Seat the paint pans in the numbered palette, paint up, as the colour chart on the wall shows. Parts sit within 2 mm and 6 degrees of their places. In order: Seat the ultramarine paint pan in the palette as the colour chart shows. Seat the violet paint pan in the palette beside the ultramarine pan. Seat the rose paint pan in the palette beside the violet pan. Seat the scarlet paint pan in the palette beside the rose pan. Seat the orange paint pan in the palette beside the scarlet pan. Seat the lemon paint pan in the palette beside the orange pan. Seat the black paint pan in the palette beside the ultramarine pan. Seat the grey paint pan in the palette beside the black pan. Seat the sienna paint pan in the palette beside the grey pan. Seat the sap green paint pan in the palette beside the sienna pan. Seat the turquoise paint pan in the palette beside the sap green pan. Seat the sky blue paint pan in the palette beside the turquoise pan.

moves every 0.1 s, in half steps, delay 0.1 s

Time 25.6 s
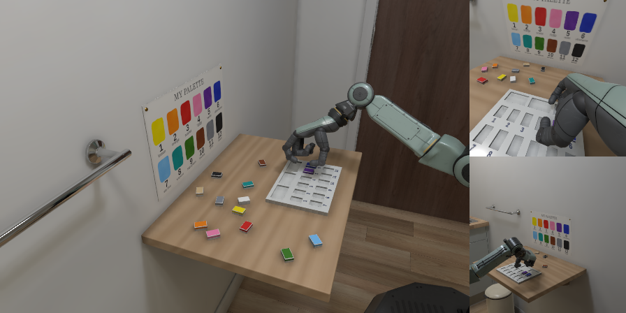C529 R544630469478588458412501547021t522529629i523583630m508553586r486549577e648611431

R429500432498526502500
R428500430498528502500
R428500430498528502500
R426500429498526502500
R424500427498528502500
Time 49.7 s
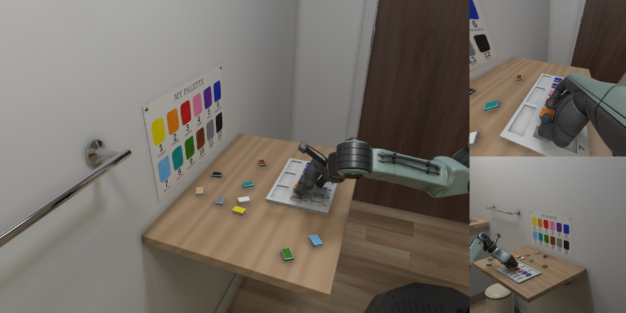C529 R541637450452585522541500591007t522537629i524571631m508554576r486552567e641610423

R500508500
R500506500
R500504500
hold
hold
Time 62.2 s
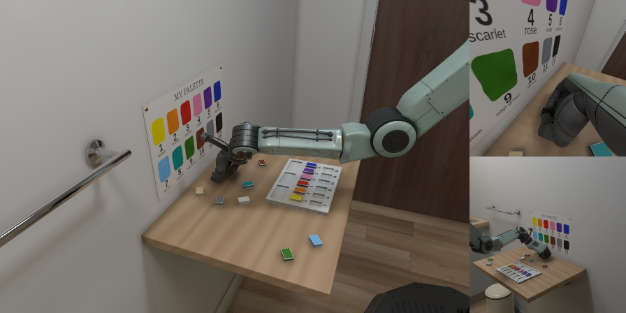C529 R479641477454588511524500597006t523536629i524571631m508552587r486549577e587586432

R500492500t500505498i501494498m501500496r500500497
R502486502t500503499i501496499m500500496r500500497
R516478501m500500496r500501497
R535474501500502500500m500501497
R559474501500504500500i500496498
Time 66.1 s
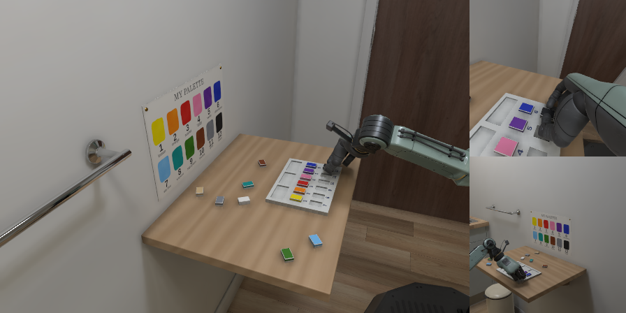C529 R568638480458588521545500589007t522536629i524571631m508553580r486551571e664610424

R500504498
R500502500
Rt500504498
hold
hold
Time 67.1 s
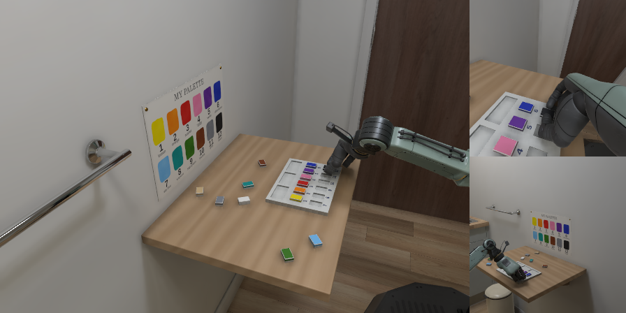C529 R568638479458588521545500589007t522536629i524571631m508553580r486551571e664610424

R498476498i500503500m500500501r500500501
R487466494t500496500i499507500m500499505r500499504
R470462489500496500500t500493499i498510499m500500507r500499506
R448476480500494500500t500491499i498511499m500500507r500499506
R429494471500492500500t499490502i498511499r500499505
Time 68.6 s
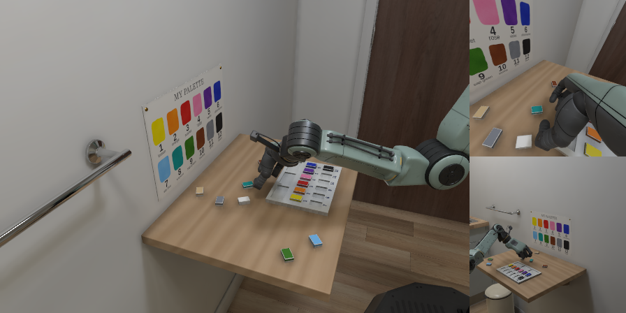C529 R508631454455589511522500598029t522523629i522589630m508553590r486549579e617604423

R405510460498488502500
R418520464500488500500
R437520475500490500500
R457516482498494502500
R476514490498496502500
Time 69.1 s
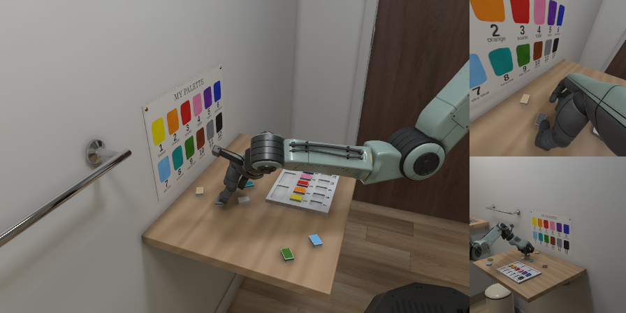C529 R487634445454589507513499599029t522523629i522589630m508553590r486549579e598594419

R489512496
R496510501
R500508500
hold
R500500500
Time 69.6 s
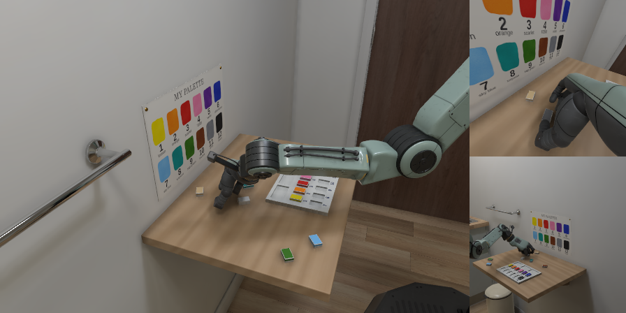C529 R483637443454588505511500599029t522523629i522589630m508553590r486549579e595592419

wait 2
R501506504500502500500t500501500i500498500
R501514504t501505500i501495500
R500514502
R500512502i501495500
R500510500t500504500i500495500
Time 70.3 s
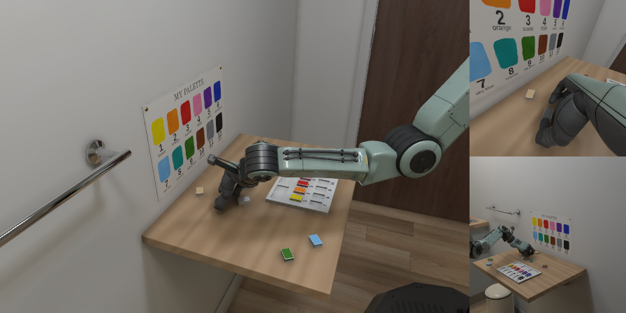C529 R483639444453588506512500599023t522527629i523585630m508553590r486549579e595592419

R500506500
R500502500t500503500i500495501
Rt500503500i501495501
Ri501495500
Rt500503500i501494500
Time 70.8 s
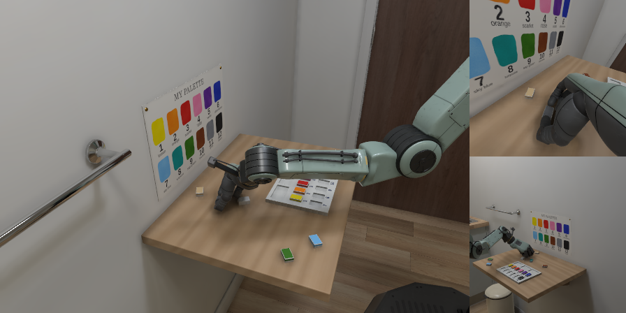C529 R483641444453588506512500599015t522531629i523578631m508553590r486549579e595592419

Rt500500499i500498499
Rt500503498i500497498m500500497r500500498
Rt501506497i501495496m500499496r500500496
hold
Rt500502498i501495498m500500496r500500497
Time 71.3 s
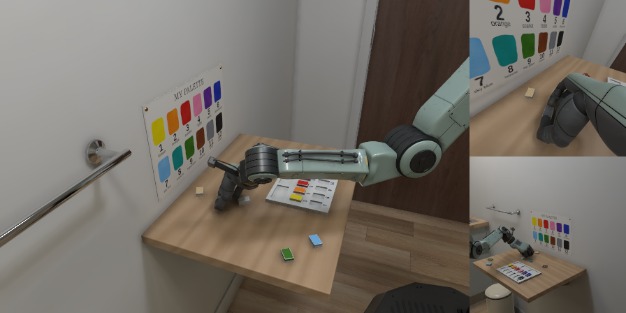C529 R483641444454588506512500599014t523532629i523577631m508552586r486549577e595592419

R500494500t499500499i500496499m500500496r500500497
R502486502m500500496r500500497
R515478506500494500500m500500497r500501497
R530474511500486500500m500501498
R547476517500480500500t500502499
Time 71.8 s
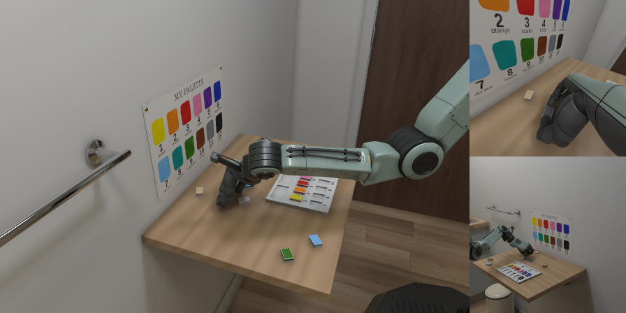C529 R485637444453588504509500600014t523531629i523577631m508552581r486549572e597594420

R560480521500474500500m500501499r500501499
R567484524500470500500t500503498i501496498m500500498r500501498
R575486529500466500500t500504498i501495497m500501497r500501497
R582488530500462500500i501494497
R590492532500460500500i501493497m500501498r500501498
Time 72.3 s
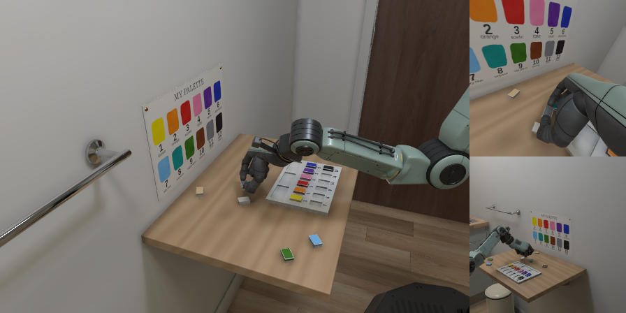C529 R501632450454589493484500599014t523532629i523577631m508553579r486551570e619605425

R597496536500456500500
R599500535500456500500m500500499
R594500534498458500500
R588502533500460500500
R584502529500462500500
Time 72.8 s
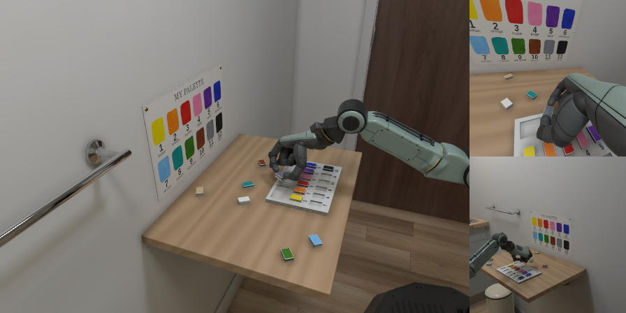C529 R530631459462588473443501582015t523532629i523577631m508554576r486552568e648611427

R581502528500462500500
R579500528500462500500
R579500526500462500500
R577500526500464500500
R564502522500470498500
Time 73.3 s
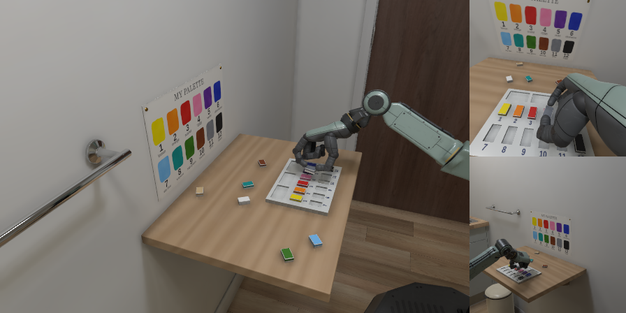C529 R553631466472588462418499557015t523532629i523577631m508554576r486552568e658611422

R549506517500476498500
R532510511500484498500
R515512506500490498500
R504512501t499503498i501494498m500500499r500500499
R500510500t499501498i501496498
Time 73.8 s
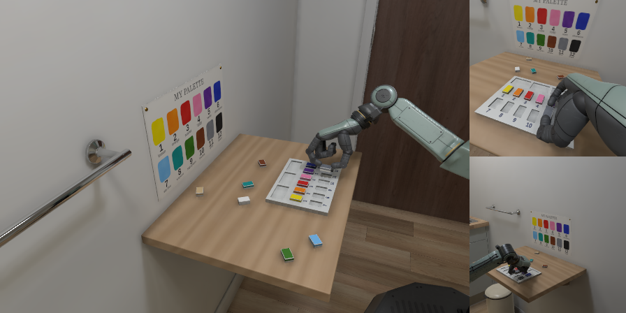C529 R563633470479588458410499543015t523532629i523577631m508554576r486552568e657611422

R500508500500500498500m500499501r500499501
R500508500i501496499m500499503r500499503
Rt499501499m500499504
R500502500i500497499r500499503
hold
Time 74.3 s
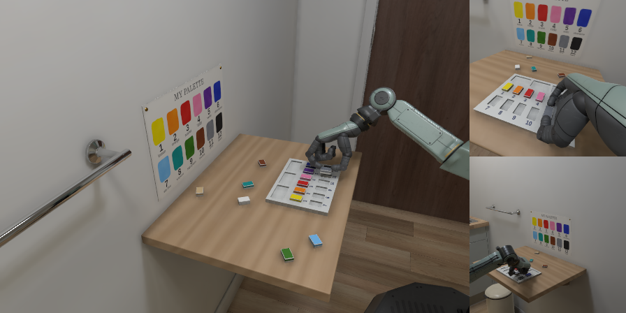C529 R563635470480588457410500543014t522532629i524577631m508553579r486551570e657611422

hold
hold
R500500500
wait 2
R502506500
R504510499500498500500
R502510500
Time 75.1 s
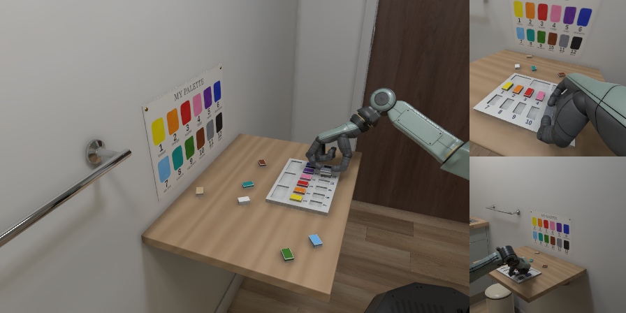C529 R564636470480588457409500543014t522532629i523577631m508553580r486550571e657611421

R500510500500498500500
R500510500
R500508500
hold
R500502500
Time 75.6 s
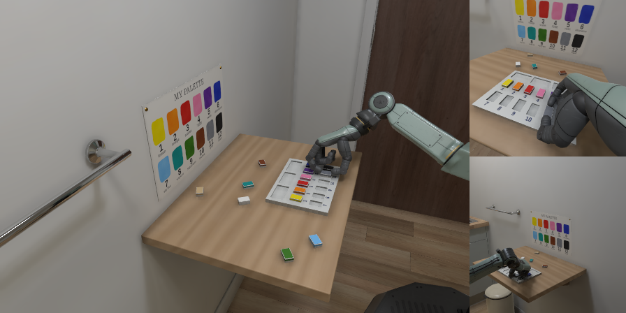C529 R564638470481588457409500541014t522532629i523577631m508553580r486550571e657611421

R500502500
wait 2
Rm500500501
R500502500t500500499i500499500
R500500500t500499500i500501500m500500499
R500494500m500500499
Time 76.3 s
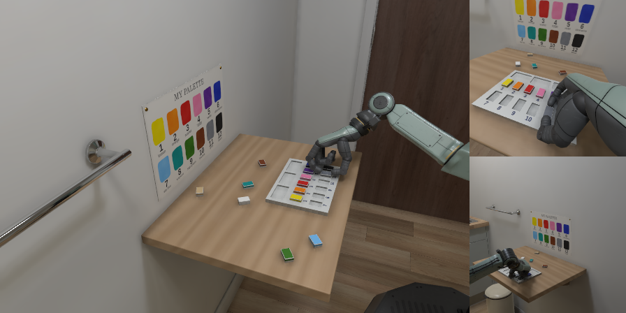C529 R564639470481588457409500541014t522532629i523577631m508553580r486550571e657611421

R500486500t500499500i500502500
R498478500t500496500i499506499m500500504r500499503
R491466505500506500500t500493500i499509499m500500507r500499506
R478460512500514500500t499491502i499510499m500500507r500499506
R460474518500526500500t499495501i499506500m500500506r500500505
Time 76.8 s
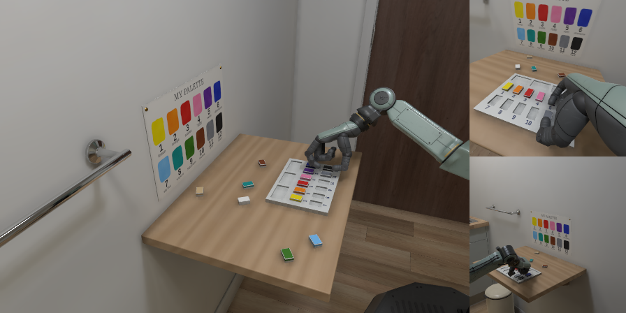C529 R563634470480588458410500543022t522527628i523583630m508553583r486549574e656611422

R447492524500536500500t500499500
R434500533500544500500
R425500538500550500500
R421500539502552500500
R421500539502552502500
